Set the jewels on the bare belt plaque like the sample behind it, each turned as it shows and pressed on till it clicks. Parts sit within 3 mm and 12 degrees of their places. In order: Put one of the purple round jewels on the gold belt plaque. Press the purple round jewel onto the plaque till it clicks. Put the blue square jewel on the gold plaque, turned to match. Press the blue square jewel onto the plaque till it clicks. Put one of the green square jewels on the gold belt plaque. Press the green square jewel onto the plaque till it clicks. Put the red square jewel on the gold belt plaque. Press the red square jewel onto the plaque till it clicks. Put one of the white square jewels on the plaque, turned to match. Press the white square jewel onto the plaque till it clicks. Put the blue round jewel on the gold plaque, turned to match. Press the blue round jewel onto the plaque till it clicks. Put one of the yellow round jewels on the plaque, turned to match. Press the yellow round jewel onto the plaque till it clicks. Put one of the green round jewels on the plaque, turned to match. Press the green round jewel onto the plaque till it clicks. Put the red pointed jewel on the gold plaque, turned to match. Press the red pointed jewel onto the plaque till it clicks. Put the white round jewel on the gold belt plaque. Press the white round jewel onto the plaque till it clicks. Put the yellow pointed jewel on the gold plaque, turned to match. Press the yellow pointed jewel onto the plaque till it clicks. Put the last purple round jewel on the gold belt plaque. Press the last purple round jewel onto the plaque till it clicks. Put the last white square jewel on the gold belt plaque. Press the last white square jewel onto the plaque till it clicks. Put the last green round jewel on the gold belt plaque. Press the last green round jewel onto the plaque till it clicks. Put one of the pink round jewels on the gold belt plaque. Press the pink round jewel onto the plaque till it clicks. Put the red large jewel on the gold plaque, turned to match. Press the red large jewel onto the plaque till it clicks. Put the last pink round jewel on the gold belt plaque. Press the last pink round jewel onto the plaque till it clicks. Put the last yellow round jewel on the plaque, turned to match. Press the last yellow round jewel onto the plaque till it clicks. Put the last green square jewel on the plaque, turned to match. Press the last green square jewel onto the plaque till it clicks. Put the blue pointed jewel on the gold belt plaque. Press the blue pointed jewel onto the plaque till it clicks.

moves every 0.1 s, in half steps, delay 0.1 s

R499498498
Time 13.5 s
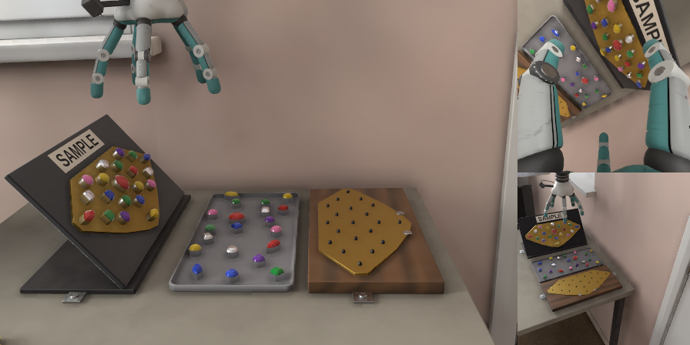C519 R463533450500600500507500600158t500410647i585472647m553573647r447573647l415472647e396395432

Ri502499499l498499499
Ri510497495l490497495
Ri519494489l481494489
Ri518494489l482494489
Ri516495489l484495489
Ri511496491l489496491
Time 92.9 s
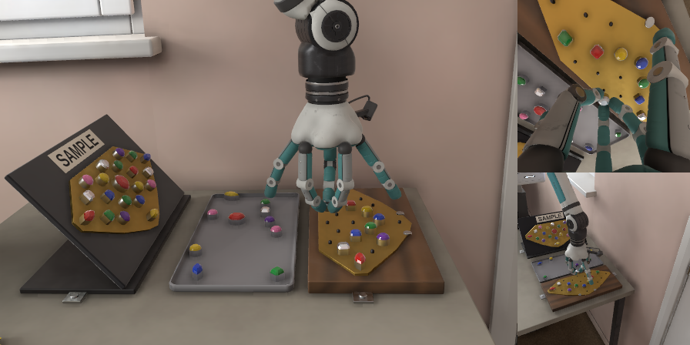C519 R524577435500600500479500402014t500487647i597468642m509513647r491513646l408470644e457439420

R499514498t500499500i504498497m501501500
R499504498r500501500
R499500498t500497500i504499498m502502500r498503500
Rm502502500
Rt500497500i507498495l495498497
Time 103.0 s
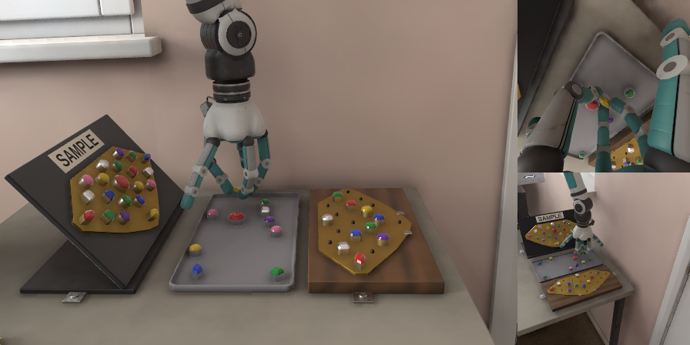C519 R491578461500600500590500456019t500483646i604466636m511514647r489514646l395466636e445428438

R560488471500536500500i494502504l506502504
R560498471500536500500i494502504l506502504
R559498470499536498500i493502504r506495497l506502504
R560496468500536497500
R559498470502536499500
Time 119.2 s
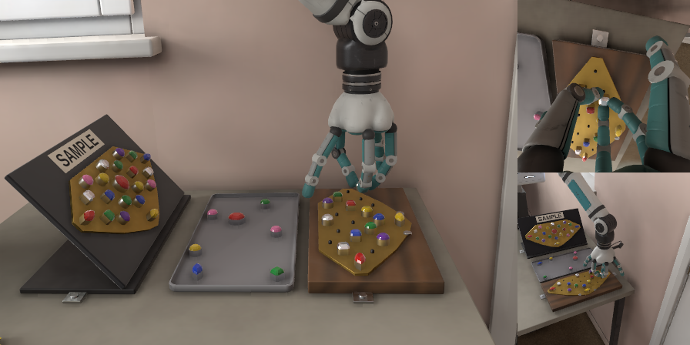C519 R540579458500600500563500423014t500485647i589471645m509512646r491512646l409471644e460459430

R497508500t500500499m501501500r499501500
Rt500499500m501501500r499501500
R497500497t500497500m502502500r498502500
R499498498t500498500r499502500
R499494498t500498500i509497495l493497496
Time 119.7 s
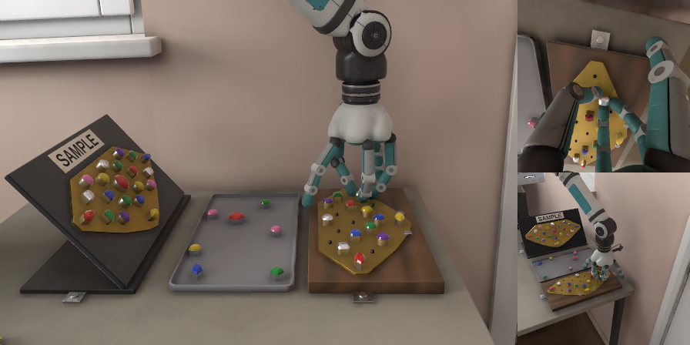C519 R540582458500600500564500423019t500483647i589471645m510514647r489514646l408470643e460462430

R499486498i513496492l487495492
R497480497t500504500i522493484m498497500r502497500l481493486
R497478497t500505500m497496500r503496500
R499482496500502500500t500505500m497496500
Rt500505500m497496500r503496500
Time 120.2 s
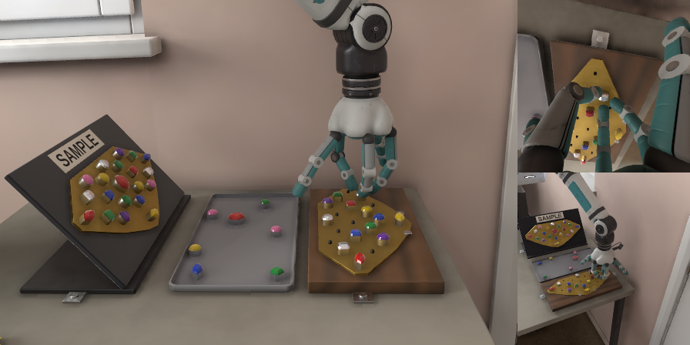C519 R540579458500600500564500423016t500485647i609465632m510513647r490514647l391464632e460459430

R499496498m497497500r503496500
Rt500503499i499500501m498498499r502498499l500500501
Rt500505498i496501504m497496498r503496498l502501502
Rt500499500i500499500m499499500r501499500l500501500
R497500497t500499500i501500499
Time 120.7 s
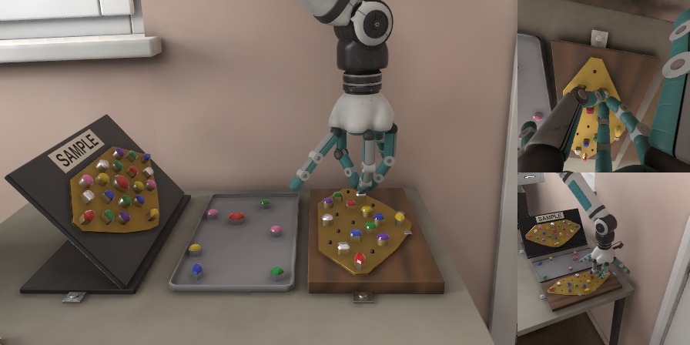C519 R540578458500600500563500422005t500491646i612464630m507509646r493509646l388463629e460459430

R497506497t500498501
R499516498i501500499
R497528500l500499500
R497534500
R497532497
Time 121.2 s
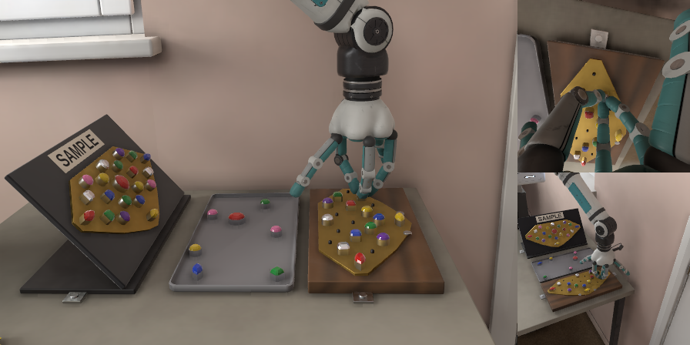C519 R541581458500600500563500422006t500490646i613464629m507509647r493509647l387464629e460461430

R497530497r503499500
R497530497501500502500t500499501
Rr504498499
hold
R495526497t500497502m501502500r503501499
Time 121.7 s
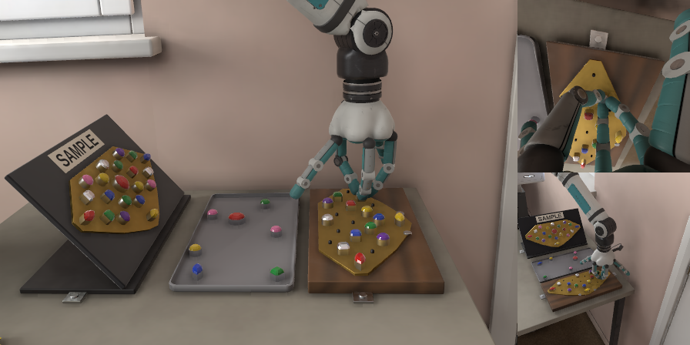C519 R541581458500600500563500422006t500490646i613464629m506509647r492509647l387463629e460463430

R496502498t500492502m503505500r500504499
R493476498t500487501m506509499r497508499
R479468500500502500500t500487500m506509499r496508499
R459470504499504498500t500496499m503505500r497505500
R430484511500506500500t500501500m501501501r498501501
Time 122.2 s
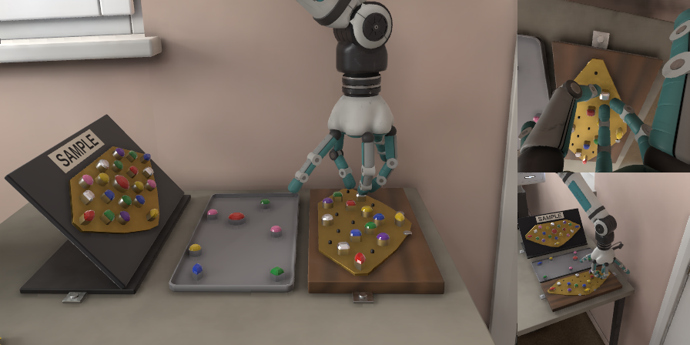C519 R539578458500600500563500422023t500478647i613464629m511515645r490515645l387463629e459457430

R413492516500508500500t500503500
R404496518500508500500
R404498518500508500500
R407504518500508500500
R411512517501508502500
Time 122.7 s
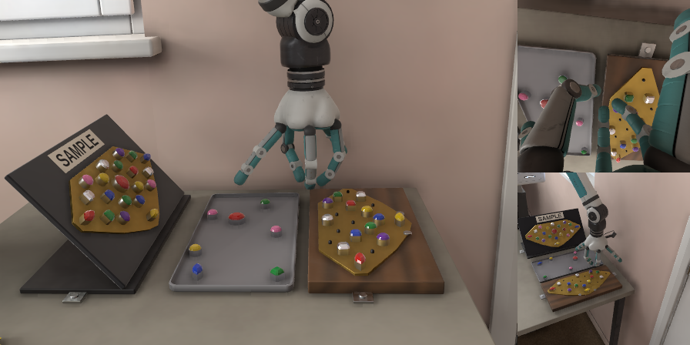C519 R517576463501600500557500418025t500480647i613464629m512517646r488516646l387463629e453439435

R428516512501506502500
R453516507500506500500
R476508503
R492502499
hold
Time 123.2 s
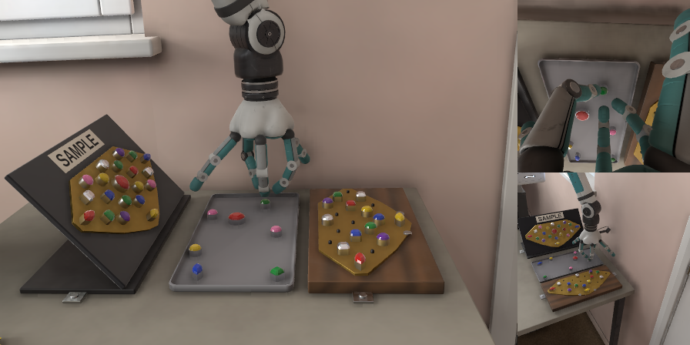C519 R501580466500600500552500415024t500480647i613464629m512517646r488516646l387463629e448434439

hold
R499512498
R497526500
R497530500
R499522498t500502500m499499500r501499500
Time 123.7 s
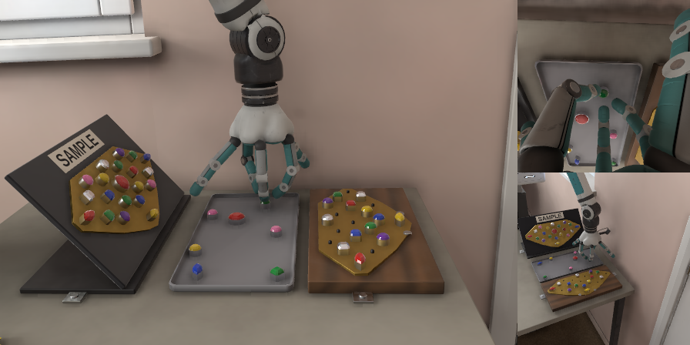C519 R501583466500600500552500415024t500480647i613464629m512517646r488516646l387463629e449436439

R499512498t500505500m497496500r503496500
R499504498t500505500
Rt500505500m497496500r503496500
Rt500505500m497496500r503496500
Rt500501500m497496500r500499500
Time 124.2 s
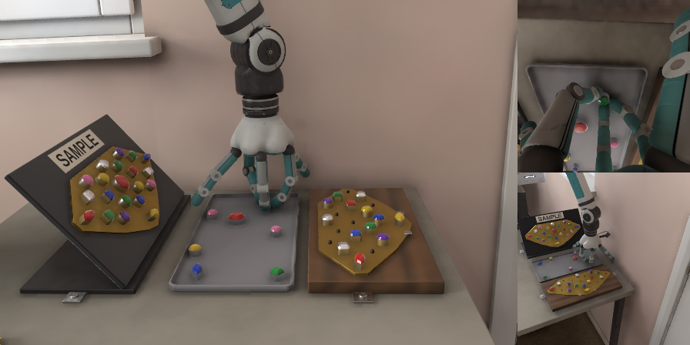C519 R501587466500600500552500415016t500485647i613464629m510513647r491513647l387463629e450439440

Rt500502499m499498499r501498499
R499496498t500506497i497501502m497496497r503495497l502501503
R500478497501498502500t500508495i494502505m497496496r505494496l505502505
R506458492500496500500t500507496i494502505m497497497r504495497l506502505
R524446476500490500500t500506497i494502505l506502505
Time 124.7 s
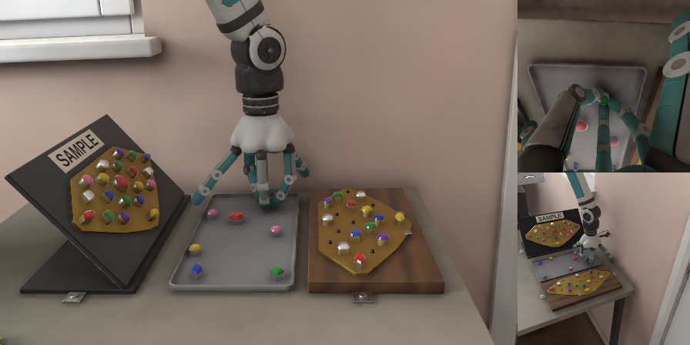C519 R501585466500600500553500415013t500486647i610464631m509512647r491512647l389464631e450438439

R545446458500484500500i494502505m497496498l506502505
R563464442500478500500i494502504l506502505
R574486435500472500500t500507496i494502504m497495497l506502504
R577500433500472500500i493502504m496495497r504494496l506502504
R574502435500474500500t500508496i493502504l505502503
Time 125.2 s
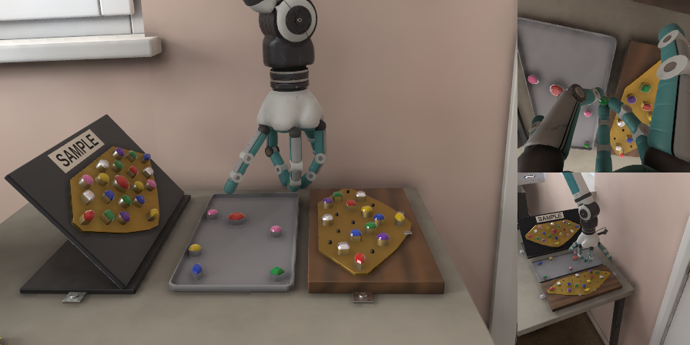C519 R514575455500600500567500425013t500486647i601467638m509512647r492512647l399467639e452435430

R557502447500478500500i494502504l506502504
R539502463499484498500i495502503l505502503
R518500481499492498500i495502503m496495496l504501502
R505498493
Ri497501501l502501501
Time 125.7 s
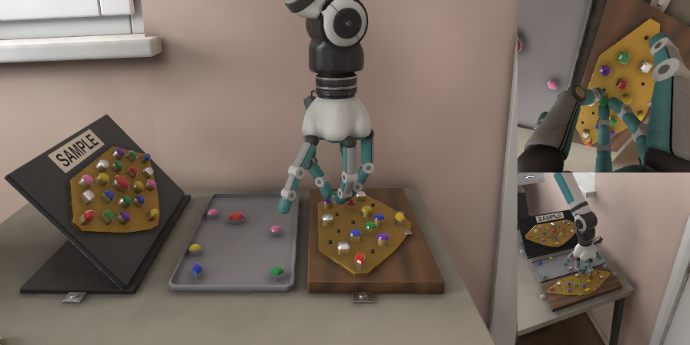C519 R528576443499600500579501438012t500486647i592470644m509512646r492512647l407470643e458442423

hold
R497500500t500506497m497496498r503495497l502501501
R497514500t500502499i501500500m499499499r501498499l501500500
R497528500t500499500m500501500r500501500l499499499
R499526498
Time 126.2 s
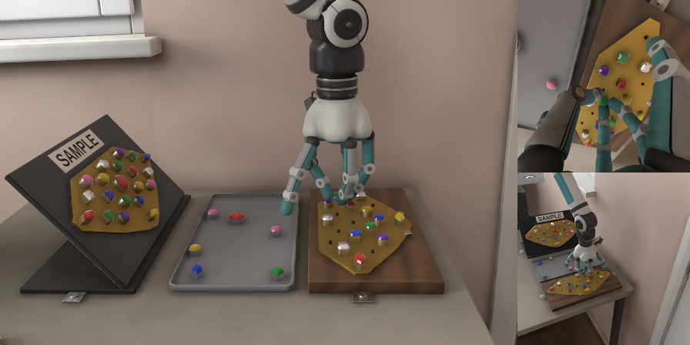C519 R528577443500600500579500438013t500486647i589471645m509512646r491512647l409471645e458443423

R499514498t500499500m500501500r499501500
R497506497m501501500
Rt500497500m502502500r498502500
Rr498502500
R499496498t500497500i506498497m501501500l495499498
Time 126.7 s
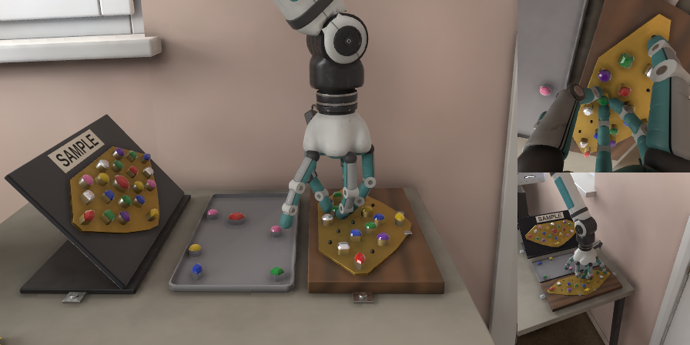C519 R528582443500600500579500438018t500484647i590471645m510514646r490514647l408470643e459446424

R499490498i513495492l488496492
R497482500t500503499i521493485m499499500r502498499l481494486
R499480498t500506499i517494487m497497500r503495499
R499482498r503495500
R499488498t500505500m497496500r503496500
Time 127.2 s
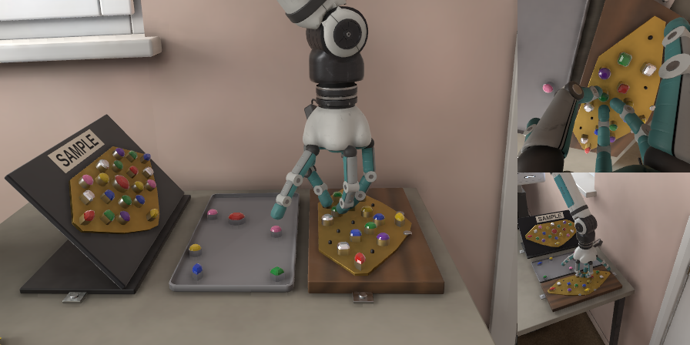C519 R528579443500600500579500438017t500484646i609465633m510514646r490514646l391464632e458444423

Rt500504500m497496500r503496500
Rt500501500m500499500r501499500
Rt500503498i498501502m498497498r503496498l502501502
R497500497t500501500i501500500m499498500r501499500l499500500
R497506497t500501499i500500501m498498499r502498499l500500501
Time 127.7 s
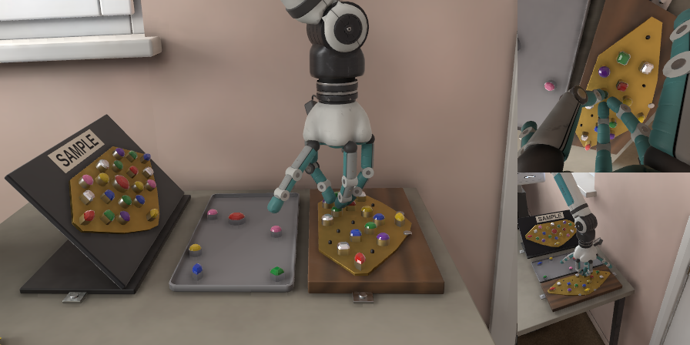C519 R528578443500600500579500438007t500490646i612464629m508510646r493509647l388463629e458443423

R499516498t500502499i495501504m497498498r502498498l504501504
R499528498t500503499i494502505m497497498r503497498l505502505
R499534498i495502504l506502505
R496532498i499500501
Rl503501502
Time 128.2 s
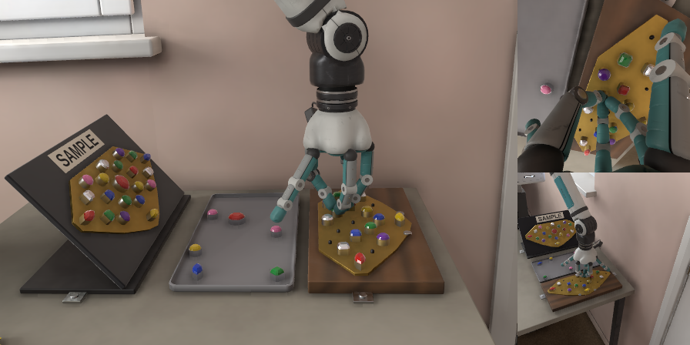C519 R528581443500600500579500438003t500491645i604466637m506507645r493508646l392465634e459446424

hold
Ri501500499l498499498
R497526497m499499500r503498499l497499498
R497502497t500501500r501499500l498499499
R495478497500498500500t500499500m500501500r500501500l499500499
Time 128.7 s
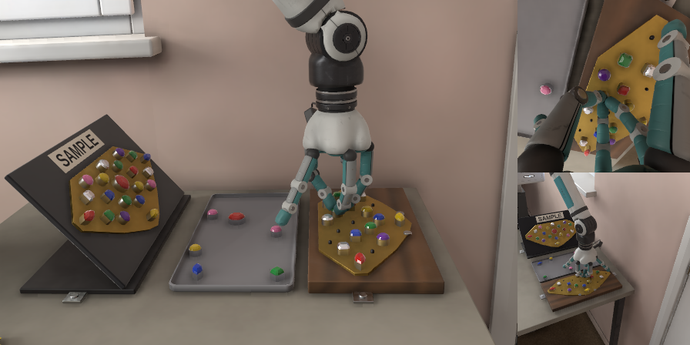C519 R528581443500600500579500438003t500491645i604466637m506508646r493508646l400467640e459447424

R482470495500492500500i499500501r499501500
R465472491500484500500t500498500i500499500m501502500r499502500l498500499
R444484485500474500500t500493501i504499497m503505500r497505500l493498495
R430494481500466500500t500491501i506498495m505507500r496507500l492497493
R425506481500462500500t500492501i505499496m504506501l493497494
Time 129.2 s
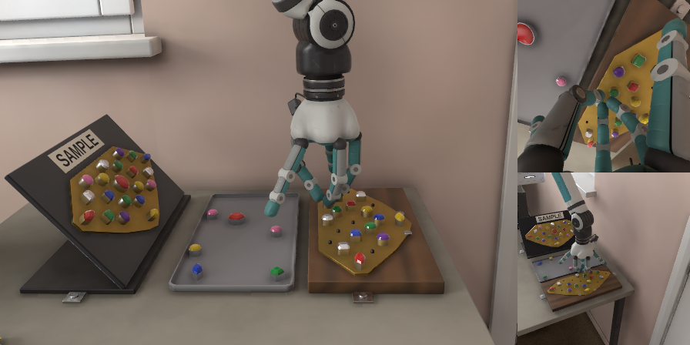C519 R522576441500600500585500448009t500488645i605465636m508510646r491510646l396466637e456437423

R426514482500464500500i504499496l494498495
R440516486501472502500i503499497
R458514489501480502500i503499497
R481508493500490500500l499500499
hold
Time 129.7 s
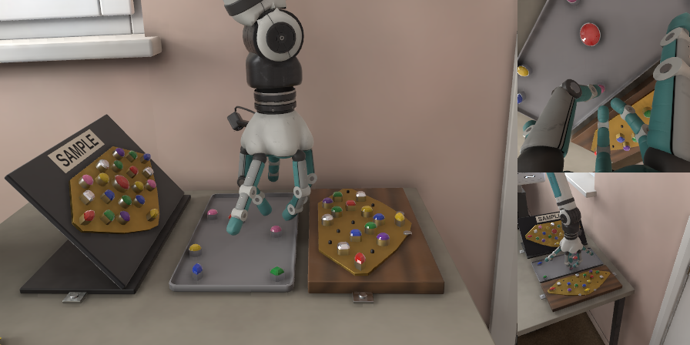C519 R505580437500600500597500474023t500480646i609464632m511515647r488516646l389464631e453430422

R497498500i504499496l498499498
hold
R499500498
R499514498l499500499
R497526497i503499497
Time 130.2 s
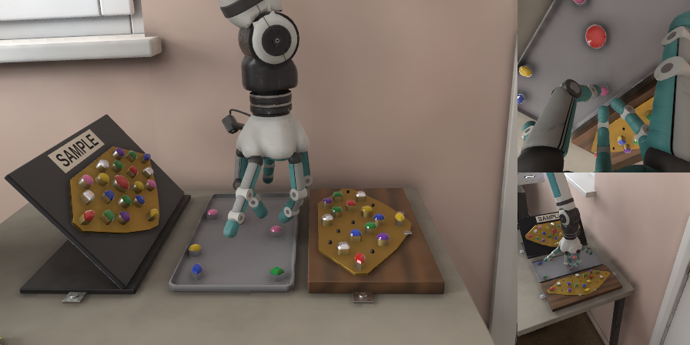C519 R504580437500600500597500476023t500480646i610464632m511515647r488516646l387463629e453430423

R499528498
R497522500t500501500m499499500r501499500
R497512500t500504500m497496500r503497500
R497504497t500504500
Rt500505500m497496500r503496500
